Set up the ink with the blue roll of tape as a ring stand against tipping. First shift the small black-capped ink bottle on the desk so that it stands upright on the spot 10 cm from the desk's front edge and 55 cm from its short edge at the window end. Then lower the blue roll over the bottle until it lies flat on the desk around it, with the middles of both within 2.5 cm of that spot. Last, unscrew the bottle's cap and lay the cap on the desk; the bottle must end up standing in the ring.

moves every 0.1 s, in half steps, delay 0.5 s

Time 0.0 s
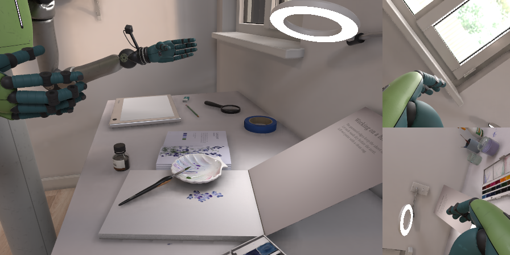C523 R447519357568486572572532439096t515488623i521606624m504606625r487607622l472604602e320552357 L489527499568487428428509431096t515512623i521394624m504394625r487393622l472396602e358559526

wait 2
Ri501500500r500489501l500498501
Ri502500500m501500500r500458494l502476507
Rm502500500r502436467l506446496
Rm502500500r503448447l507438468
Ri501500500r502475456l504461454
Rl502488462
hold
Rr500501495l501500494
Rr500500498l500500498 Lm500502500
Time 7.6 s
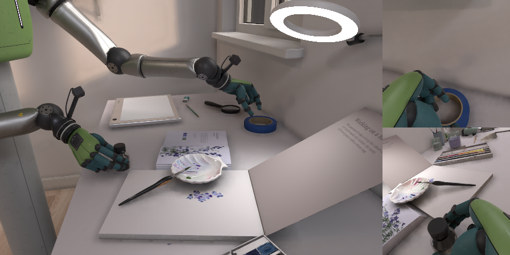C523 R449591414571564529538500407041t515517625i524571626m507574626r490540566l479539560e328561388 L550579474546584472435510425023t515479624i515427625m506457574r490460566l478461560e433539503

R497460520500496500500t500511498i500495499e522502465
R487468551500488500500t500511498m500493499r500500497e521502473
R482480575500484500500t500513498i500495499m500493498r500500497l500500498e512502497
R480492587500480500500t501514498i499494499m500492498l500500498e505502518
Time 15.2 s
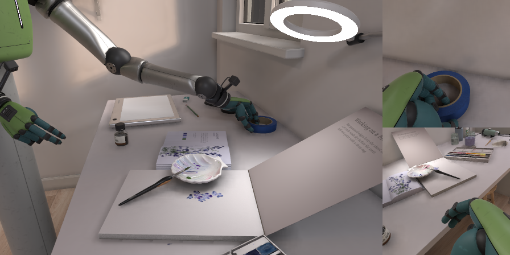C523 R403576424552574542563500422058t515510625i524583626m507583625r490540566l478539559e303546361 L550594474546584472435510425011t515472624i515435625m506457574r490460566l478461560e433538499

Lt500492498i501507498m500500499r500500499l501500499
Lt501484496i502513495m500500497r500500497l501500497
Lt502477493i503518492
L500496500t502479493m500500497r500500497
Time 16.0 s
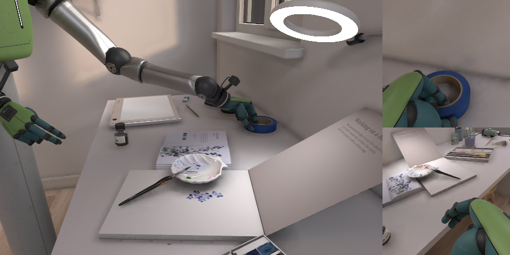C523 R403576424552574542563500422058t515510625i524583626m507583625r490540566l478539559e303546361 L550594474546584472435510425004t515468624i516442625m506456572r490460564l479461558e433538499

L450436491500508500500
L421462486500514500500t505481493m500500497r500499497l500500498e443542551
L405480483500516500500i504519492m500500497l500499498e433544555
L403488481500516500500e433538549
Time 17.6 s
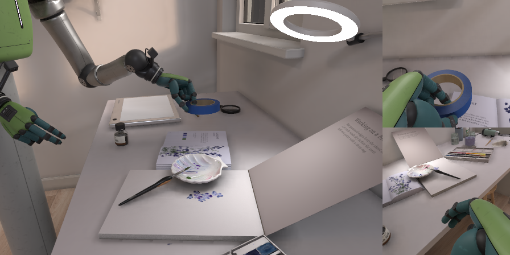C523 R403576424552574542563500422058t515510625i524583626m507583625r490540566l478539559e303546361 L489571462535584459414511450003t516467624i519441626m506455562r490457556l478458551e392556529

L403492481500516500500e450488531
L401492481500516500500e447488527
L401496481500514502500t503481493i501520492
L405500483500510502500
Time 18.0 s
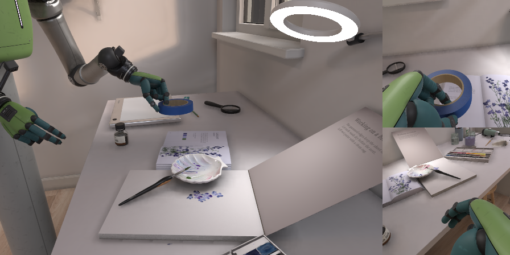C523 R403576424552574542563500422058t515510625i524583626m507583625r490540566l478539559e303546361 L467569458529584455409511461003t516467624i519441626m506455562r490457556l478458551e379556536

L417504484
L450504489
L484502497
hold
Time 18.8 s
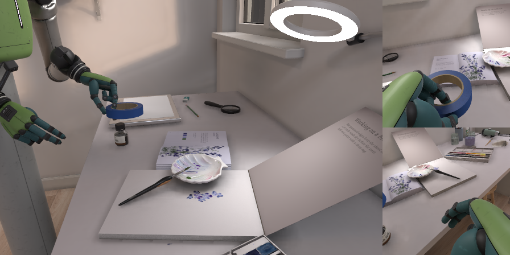C523 R403576424552574542563500422058t515510625i524583626m507583625r490540566l478539559e303546361 L433568452523584451404510473003t517466624i519441626m506455562r490457556l478458551e357552541

L477506513500522500500e519464563
L473510515500526500500
L477526515500524500500
L483544511500518500500
L492556506500510500500
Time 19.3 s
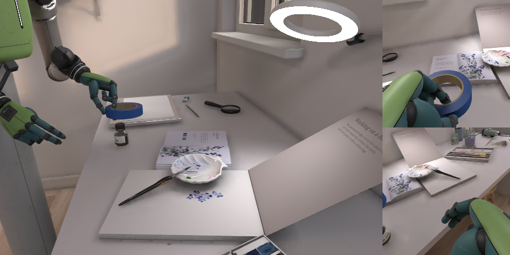C523 R403576424552574542563500422058t515510625i524583626m507583625r490540566l478539559e303546361 L433568452521584451403511477003t517466624i519441626m506455562r490457556l478458551e358550546

L498560504
L500562502
L500556500e490506491
L500548500e496506492
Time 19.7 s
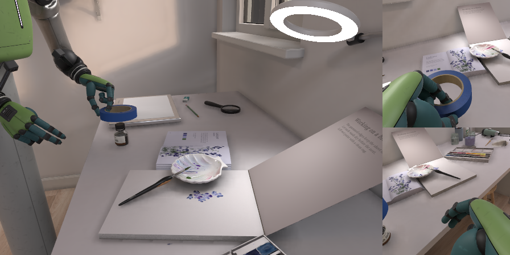C523 R403576424552574542563500422058t515510625i524583626m507583625r490540566l478539559e303546361 L427573455512584448401511494003t517466624i519441626m506455562r490457556l478458551e361541558

L502536500
L500520500
hold
hold
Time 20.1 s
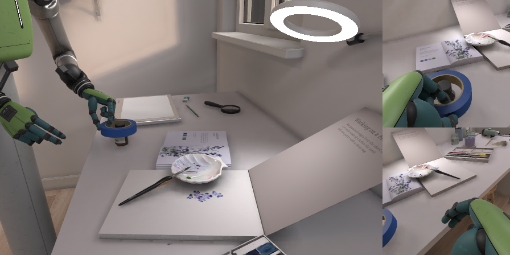C523 R403576424552574542563500422058t515510625i524583626m507583625r490540566l478539559e303546361 L426586456511585448401511497003t517466624i519441626m506455562r490457556l478458551e358542557

Lt503481494i501521491
hold
L500502500
L500506500
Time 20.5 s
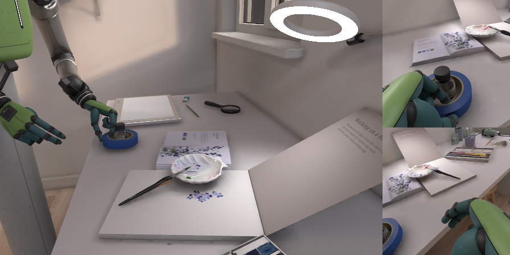C523 R403576424552574542563500422058t515510625i524583626m507583625r490540566l478539559e303546361 L427592456511584448401511497003t517466624i519441626m506455562r490457556l478458551e358542556

L500508500
L500508500
L500508500
L500508500
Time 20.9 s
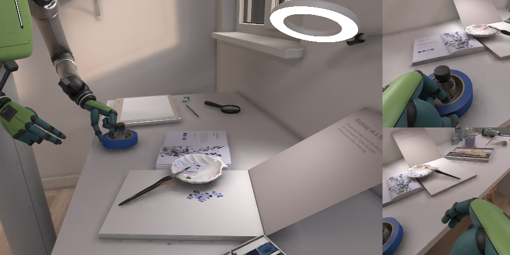C523 R403576424552574542563500422058t515510625i524583626m507583625r490540566l478539559e303546361 L427593456511584448401511497003t518466624i521441626m506455562r490457556l478458551e358542556

L500500500
Lt503481493
L500500500
hold
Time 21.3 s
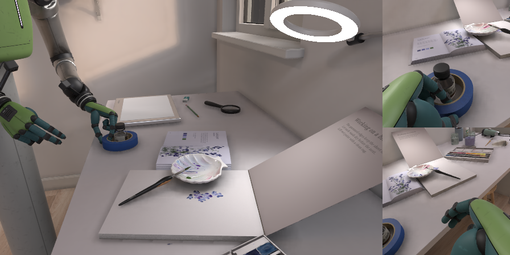C523 R403576424552574542563500422058t515510625i524583626m507583625r490540566l478539559e303546361 L427594455511584448401511497003t518466625i521441626m506455562r490457556l478458551e357543555

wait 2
Rt500501500i500499500m500499500 L498500500t504483494
R502500500t500505500i500495500m500495500 L498496502t502492498i499510497
R516498501498494502500 L496480508t500501500i500499500
R534494500496486504500i500495500m500495500 L497464520498500500500
R554492499494478506500t500504500i500496500m500495500 L506460540494498502500t499501500i500498500
R568490499492472506500t500504500e586526470 L515466555488498503500t499502500i500499500
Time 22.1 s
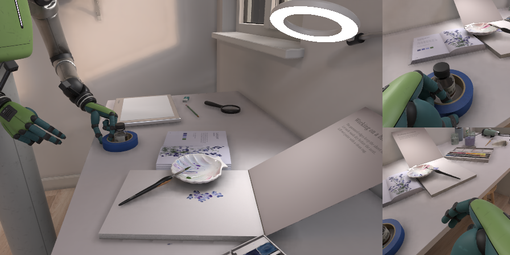C523 R403576424552574542563500422058t515510625i524583626m507583625r490540566l478539559e303546361 L426594456511585448401511497003t518466624i521441626m506455562r490457556l478458551e357543555

R578488500490468507500m500498499e602524465 L532480542478496507500t500503500i501497500
R580488500490468507500t500501500i500499500m500499500e610518470 L543494518472494509500t499507499i499494499m500501505r500502504l501502504
R582488510488470509500t500501500e615516482 L544500508470494508500t498506499i496494499m500501506r500501504l500501503
R579490524485472511500 L538500506474494507500t498503500i496497499m500499507r500502507l501502506
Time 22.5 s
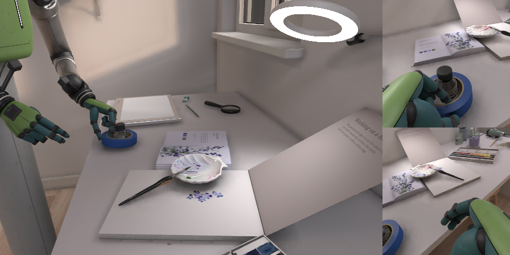C523 R408575424548576544568500427048t515515625i524578626m506578626r490540566l478539559e311550360 L426589459511584447401511497007t519468625i521438626m506455562r490457556l478458551e357538561

R559494553483482513500 L530500506480496505500t498500500i497500500m500500506
R536498576481494513500 L522500503486496503500i498501500m500500505r500500504l500500502
R518500583481504511500e569528602 L512502503492498502500m500501504r500500502l500500502
R506504572484508509500e551518591 Lr500500502
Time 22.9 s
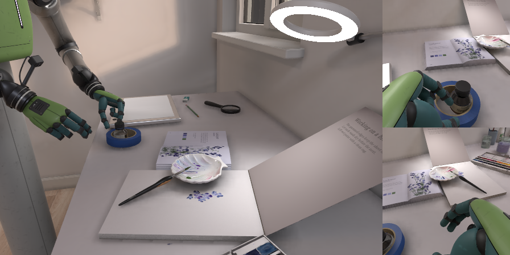C523 R425573424533582547583499444042t515518625i524575626m506575625r490540566l478539559e335554354 L433585466509574433400505492014t518473624i520433626m506456565r490458558l478459552e361532567

R501502556486508505500 Ll501501503
R502500542490506503500 Li499500500r500500502l501500501
R501500522 Ll501500501
hold
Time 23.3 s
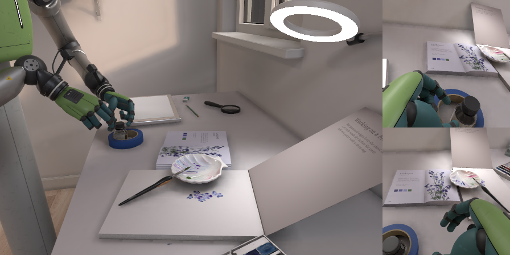C523 R436572437520590539589501454041t515519625i524575626m506574625r490540566l478539559e354560370 L439585466509564424401500488016t515475624i516432626m506456572r490459563l478460557e362533567

R500502500
hold
Lt500502500i500498500
L502500504506502500500t500508500i500492500
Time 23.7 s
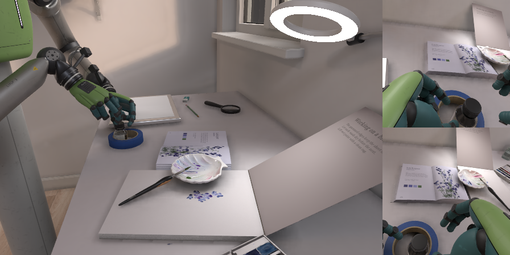C523 R436573448518594529586500449041t515519625i524575626m506574625r490540566l478539559e360562383 L439585466509564424401500489016t515475624i515432626m506457574r490459566l479461559e362533567

L503502510512502501500t500513500i500487500
L505502512512502501500t500515500i500486500
L505502512512504501500
L505504512514504501500
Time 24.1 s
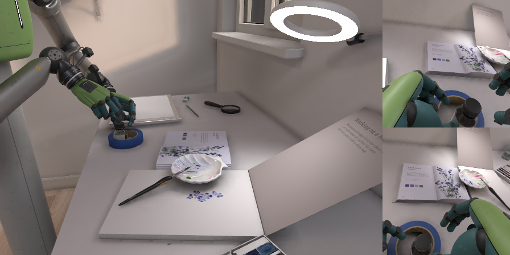C523 R436573448518594529586500449041t515519625i524575626m506574625r490540566l478539559e359562383 L439585466509564424401500489016t515475624i515432626m506457574r490459566l479461559e362533567

L505504514514504501500e533482516
L505502514514502503500
L507502514514502501500
L505502512514504501500
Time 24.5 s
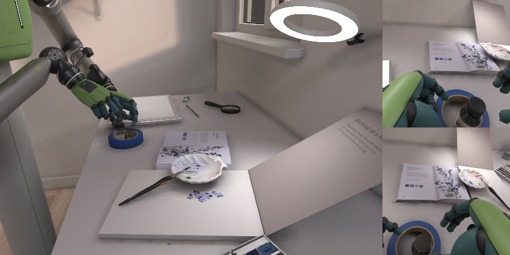C523 R436573448518594530586500449041t515519625i524575626m506574625r490540566l478539559e359562383 L440586469507570429400500490036t515488624i515418626m506456574r490459566l479461559e367530570

L505504512514504501500
L503508510512502501500
L504510508510502501500
L502518504
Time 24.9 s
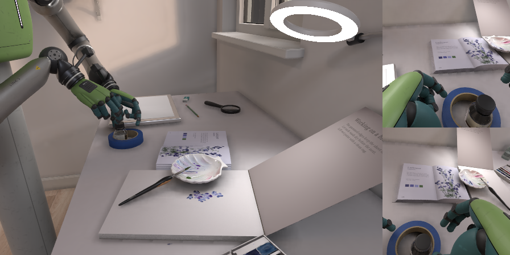C523 R436573448518594529586500449041t515519625i524575626m506574625r490540566l478539559e359562383 L441587472505577436400500492041t515492624i515415626m506456574r490459566l479461559e373527572

L500522498
L499520490
L499516486
L497508484
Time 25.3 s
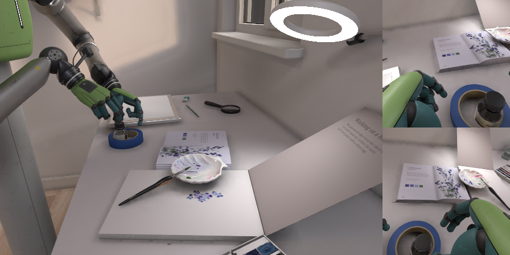C523 R436573448518594530586500449041t515519625i524575626m506574625r490540566l478539559e359562383 L442588475503583444400500495041t515492624i515415626m506456574r490459566l479461559e377525573

L493502482
L491500484
L491500486
L491500486
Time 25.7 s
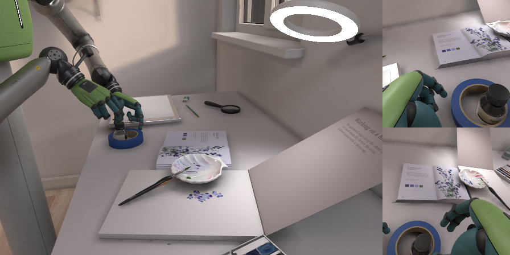C523 R436573448518594530586500449041t515519625i524575626m506574625r490540566l478539559e359562383 L442592474503583445400500495041t515492624i515415626m506456574r490459566l479461559e376529571

L491498488
L496488496i500499499
L500478502
L502478502494498500500e507484512
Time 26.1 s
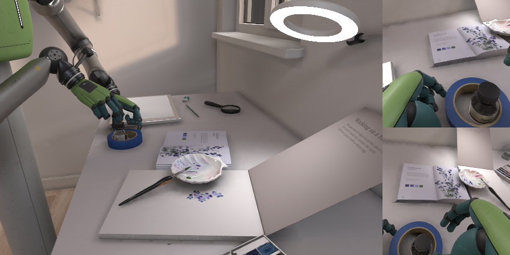C523 R436573448518594530586500449041t515519625i524575626m506574625r490540566l478539559e359562383 L440593470503583445400500495041t515492624i515415626m506456574r490459566l479461559e375532568

L500482498486498499500e495488510
L496488494480496499500
L494492492476494499500i500501501
L494494492474494499500
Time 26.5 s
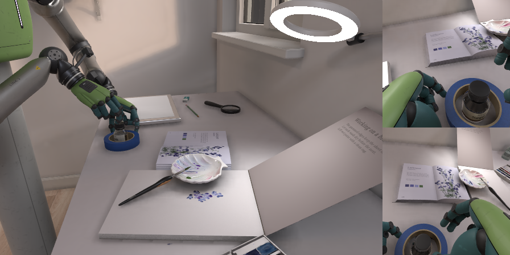C523 R436573448518594530586500449041t515519625i524575626m506574625r490540566l478539559e359562383 L439591468503583445400500495041t515492624i515415625m506456574r490459566l479461559e374532568

L496496492476494499500
L496496494482496499500
L496496494488498499500
L498498496492498500500
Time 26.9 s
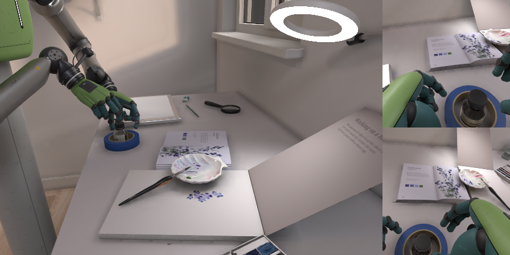C523 R436573448518594530586500449041t515519625i524575626m506574625r490540566l478539559e359562383 L439587467505577436400500493042t515492624i515414625m506456574r490459566l479461559e370531569

hold
hold
hold
L501504490t500498500i500501500
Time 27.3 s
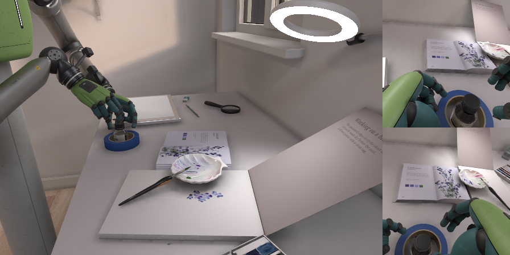C523 R436573448518594530586500449041t515519625i524575626m506574625r490540566l478539559e359562383 L438586465508566425401500489041t515492624i515415626m506456574r490459566l479461559e363533567

L501508478t500491500i500507500m500500499r500500498l500500499
L503508472t500497500i500501500m500500501r500501500l500501500
L501508474t500501500l500500501
L503508476m500500501r500500501l500500501
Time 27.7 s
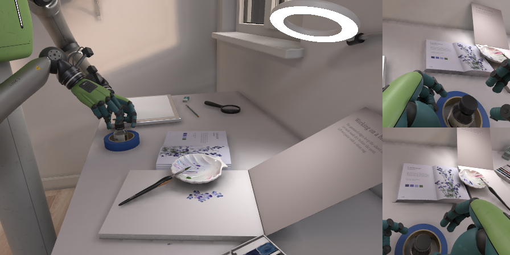C523 R436573448518594530586500449041t515519625i524575626m506574625r490540566l478539559e359562383 L438586465508564423401499489041t515492624i515415626m506456574r490459566l479461559e362533566

L501508476
hold
L500500496
L500500500
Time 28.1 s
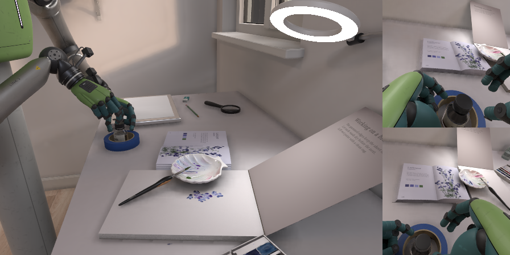C523 R436573448518594530586500449041t515519625i524575626m506574625r490540566l478539559e359562383 L438587460508564423401499489034t515487624i515418626m506456574r490460566l479461559e363538562

hold
hold
L500504500
L500508500
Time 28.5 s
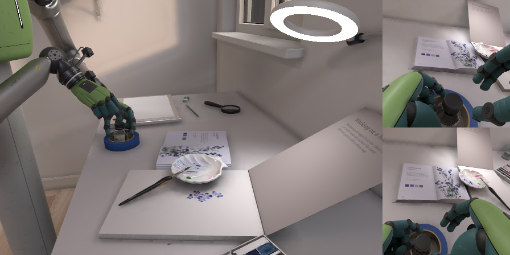C523 R436573448518594530586500449041t515519625i524575626m506574625r490540566l478539559e359562383 L439588456508564423401499489039t515491624i515416626m506456575r490460566l479461560e363540559

L500510500
L500500500
Lt498500500
Lt498500500
hold
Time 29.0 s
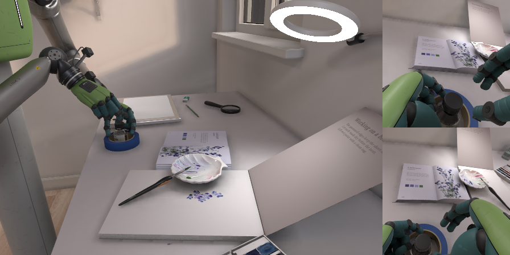C523 R436573448518594530586500449041t515519625i524575626m506574625r490540566l478539559e359562383 L439589456508564423401499489039t516491624i515416626m506456575r490460566l479461560e363541559

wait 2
Li500499500
L500500500t499495500i500504500
R500502502 L500498500i500504500
R501510512500504500500 Lt500495500
R503518522500508500500 Lt500496500i500505500
R505520524500510500500 Lt500497500i500505500
R505518520500508500500 Lt500497500i500505500
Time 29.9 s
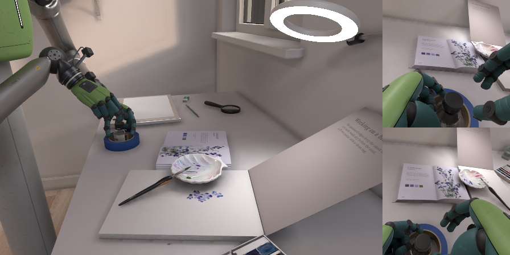C523 R436573448518594530586500449041t515519625i524575626m506574625r490540566l478539559e359562383 L439589456508564423401499489039t515490624i515417626m506456575r490460566l479461560e363541559

R505518516 Lt500496500i500506500
R505518512 Lt500496500i500507500
R507516510 Lt500496500i500502500
R507514510 L500502500t501494499i501508498m500500499
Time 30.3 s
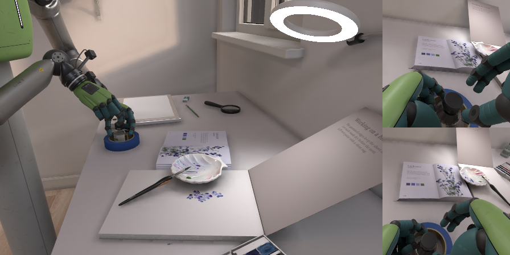C523 R437576452519594529583500445041t515519625i524575626m506574625r490540566l478539559e359562387 L439589456508564423401499489030t515484624i515423626m506456575r490460566l479461560e363541559

R504508506 L500504500t502478495i503523493m500500497r500500497l500500498
L500504500t503465489i505536486l501500497
L500504500t503460485i506539483m500500497r500500497
L500506500t503460485m500500497r500500497l501499497
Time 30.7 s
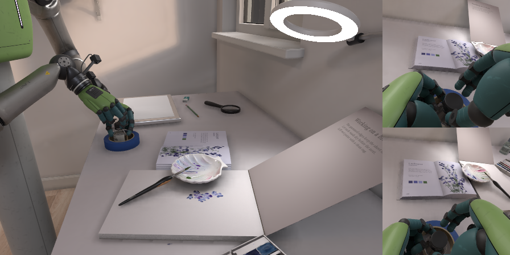C523 R438580455519594528583500444041t515519625i524575626m506574625r490540566l478539559e359562390 L439589456508564423401499489025t515482625i515427626m506457575r490460566l479461560e363541559

Li505539483m500500497r500500497
Lm500500497l501500498
Lm500500497r500500497l500500498
hold
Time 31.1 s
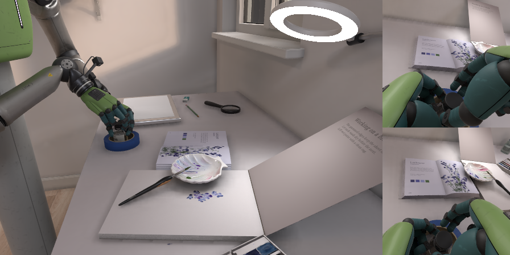C523 R439581456519594528583500444041t515519625i524575626m506574625r490540566l478539559e359562390 L439589456508564423401499489022t516480624i517429625m506456572r490460563l479461557e363541559

Rt499503500i500496500m500497500 Lm500500497r500499497l500500498
Rt499505500i500494500m500495500 Lm500500497l500499498
R498500500t500505500i500494500m500495500
R498500500500498500500t500505500i500494500m500495500 Lm500499498r500499498
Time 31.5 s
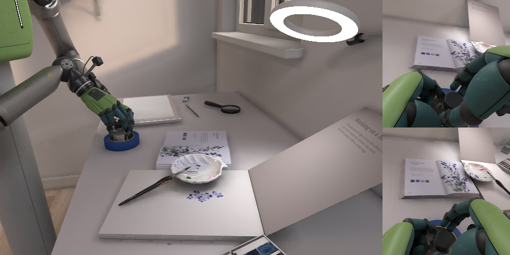C523 R439581456519594528583500444041t515519625i524575626m506574625r490540566l478539559e359562390 L439589456508563423401500489022t516479624i515429625m507456568r490460560l479460555e363541559

R500500500500492500500t500505500i500494500m500495500
R502500500500486500500t500505500i500494500m500495500 Lm500499499r500499499l500499499
R502500498500480500500t500505500m500499500e512496467
R502502498500472500500t500507498i499495498m500496498
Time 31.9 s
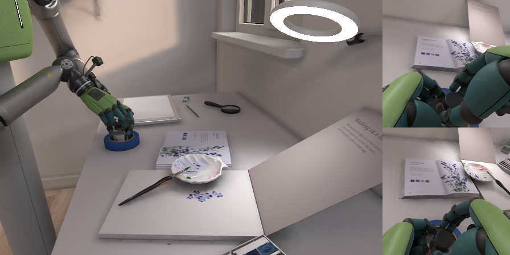C523 R439581456519594528583500444032t515523625i524570626m506570625r490540566l478539559e359562390 L439589456508563423401500489022t516479624i515429625m507456564r490459558l478459552e363541559

R502502500500464500500t502522493i498488496m499489496r500500498l501501498 Lr499499499
R502500500500462500500t503536485i497481493m499483493r500500497
R502500498500464500500t503539482i497479492m499481492l501501497
R500500500500464500500i497478492r500500497
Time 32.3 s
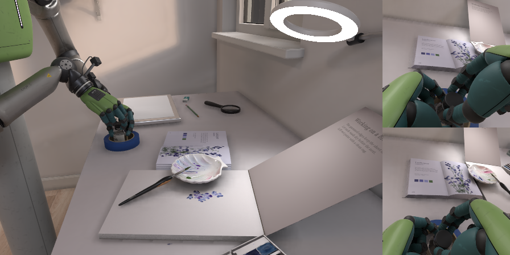C523 R439581456517594530588500452024t515526625i524565626m506566626r490540566l478539559e361562386 L439589456508563423401500489022t516479624i515429625m507455563r490458556l478458551e363541559

R502500500502462500500t500538481r500500497l500500498
R502498500502462500500t498538482l500500498e531480452
R500498500500466500500r500500497l500500498e532478456
R500498500500478500500e519486473
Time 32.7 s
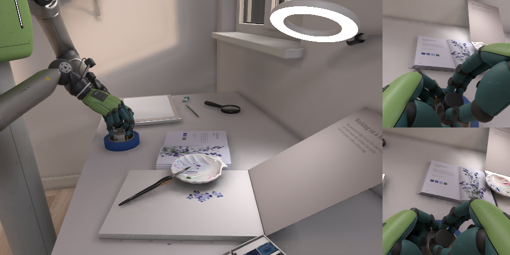C523 R439582456508594533597500477020t519529624i523565625m505564625r490540563l479540557e364560376 L439589456509564423401500489022t516480624i515429625m507455563r490457556l478458551e362541559

Rt494537482r500501497l500501498 Lt499460484
hold
hold
R500500502502486502500t492537482r500501498l500501498
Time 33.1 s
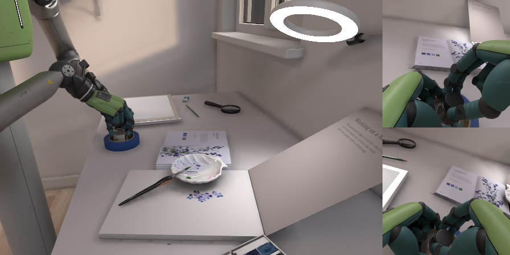C523 R439581456500594534600499504019t522530624i523564626m504563624r490540560l479540555e370556367 L439589456509564423401500488023t518480624i515430625m507455563r489457556l478458551e362541558

R500500502502474502500
R500498500500480500500t490537481m501484493
L500504502t498461484
hold
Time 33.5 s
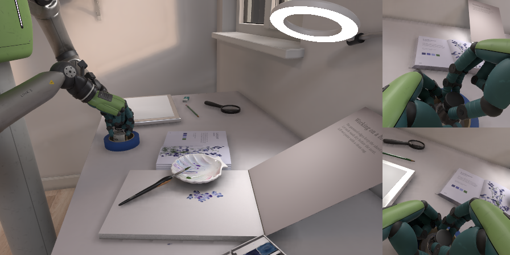C523 R439581456499594534600499507019t522530624i523564626m504563624r490541558l478541553e371556366 L439589456509564423401500488023t518480624i514430625m507455563r489457556l478458551e362541558

Rt491537482r500501500
R500502498500496502500 Lt497462485
R502502498500486502500
R502502496500476500500
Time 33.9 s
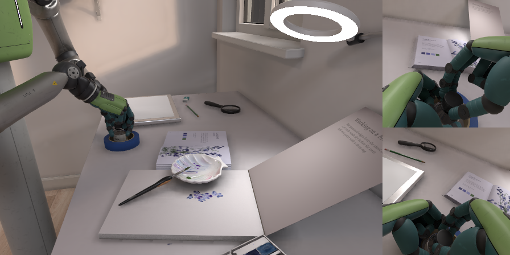C523 R439581456494594534598499519019t520530624i523564625m504564625r490542556l478542551e374554362 L439589456509564423401500488021t518479624i515431625m507455563r489457556l478458551e362541558

R502502496500482500500t490537482
R502502496498492500500 Lt496462485
hold
Lt496460484i506537483
